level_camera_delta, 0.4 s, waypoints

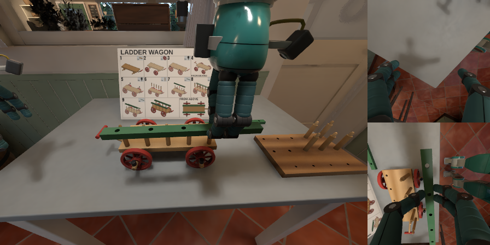R 56 124 168, -3 100 0, 5 0 -100, 13, tips 0 -15 145, 12 15 146, -12 16 146. L -396 169 223, 0 100 1, 58 0 -82, 118, tips 0 69 145, 12 -67 147, -12 -67 147. Base. Head -3 36. Camera 1050, 0 58 81, 100 0 0

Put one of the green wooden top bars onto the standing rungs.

R499500501500500500487t500511495i500490496m500491496 L499501501500500500501t500500500i500500500m500500500 B537533495 E500500
